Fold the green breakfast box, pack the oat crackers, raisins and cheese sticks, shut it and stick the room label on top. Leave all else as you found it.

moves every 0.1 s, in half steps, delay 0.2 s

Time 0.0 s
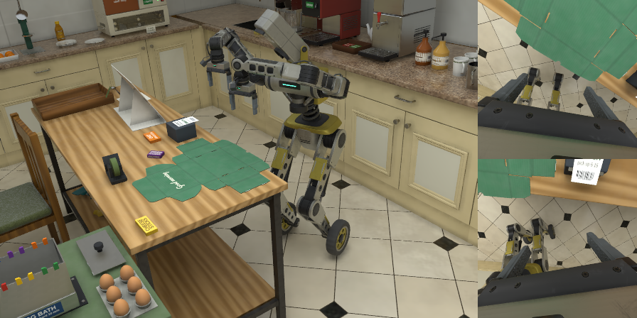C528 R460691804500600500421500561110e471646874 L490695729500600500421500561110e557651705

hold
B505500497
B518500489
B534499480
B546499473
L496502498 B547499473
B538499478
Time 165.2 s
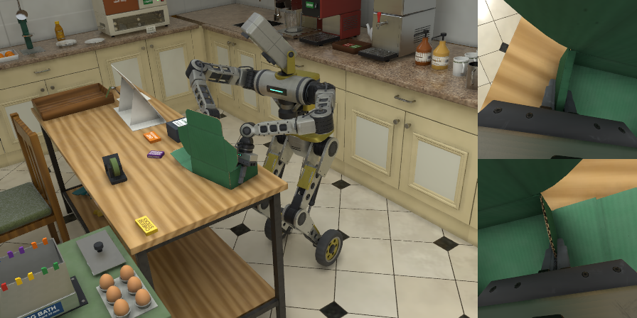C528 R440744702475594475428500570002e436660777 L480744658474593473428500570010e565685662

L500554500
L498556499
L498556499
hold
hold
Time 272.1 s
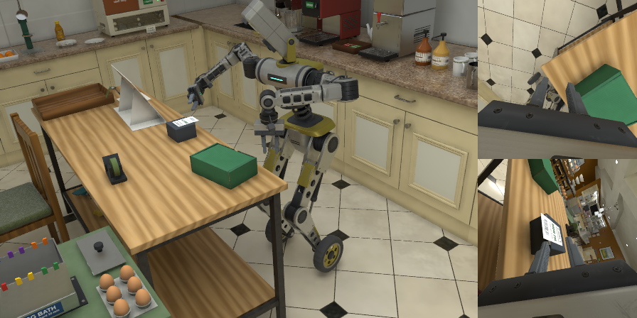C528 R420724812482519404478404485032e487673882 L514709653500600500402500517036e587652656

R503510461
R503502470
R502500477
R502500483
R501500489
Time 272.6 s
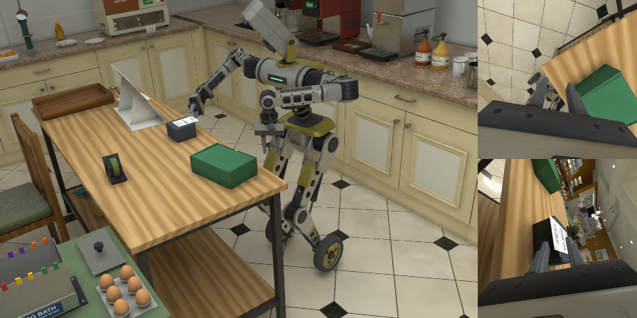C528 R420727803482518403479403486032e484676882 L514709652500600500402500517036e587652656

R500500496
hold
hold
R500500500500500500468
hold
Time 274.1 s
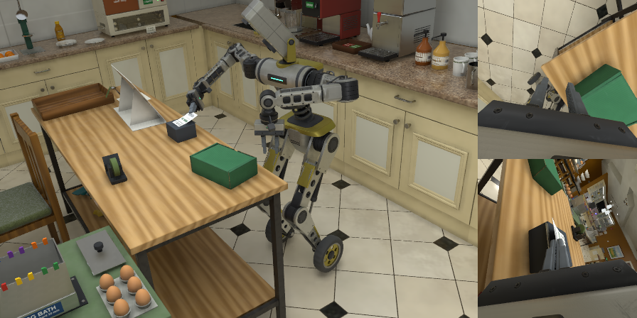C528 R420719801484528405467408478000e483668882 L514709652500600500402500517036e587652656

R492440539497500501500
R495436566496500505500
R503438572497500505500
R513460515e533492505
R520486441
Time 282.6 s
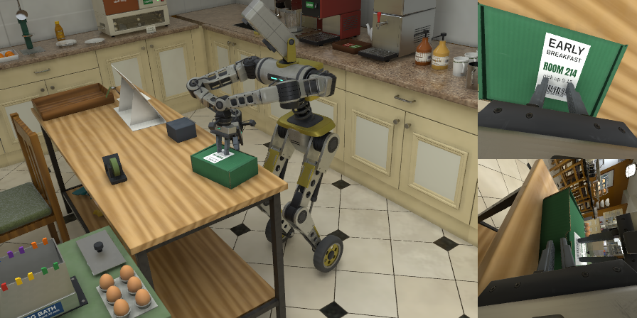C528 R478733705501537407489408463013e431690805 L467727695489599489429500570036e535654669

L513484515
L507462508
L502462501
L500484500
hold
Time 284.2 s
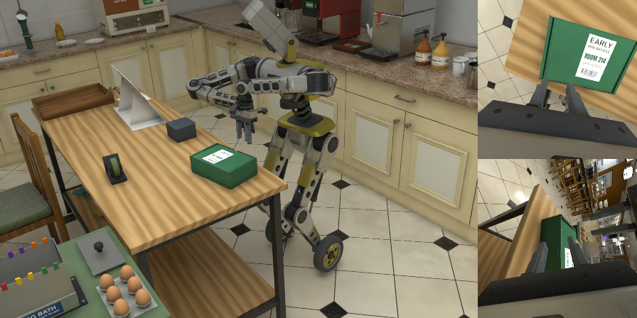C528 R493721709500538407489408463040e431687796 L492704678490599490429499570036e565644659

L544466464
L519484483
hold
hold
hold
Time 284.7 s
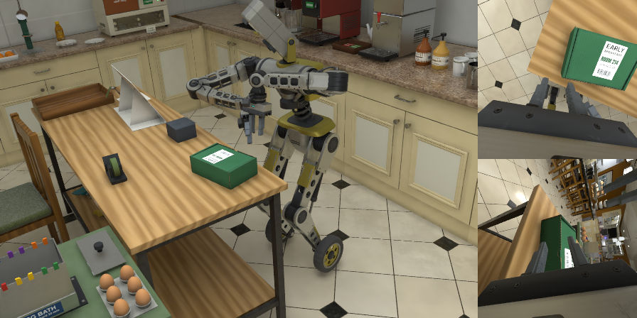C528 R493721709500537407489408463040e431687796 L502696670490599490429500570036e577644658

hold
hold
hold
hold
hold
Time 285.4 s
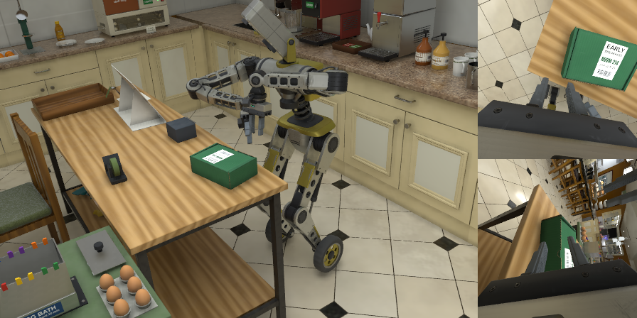C528 R493721709500537407489408463040e431687796 L501696670490599490429500570036e577644658

done
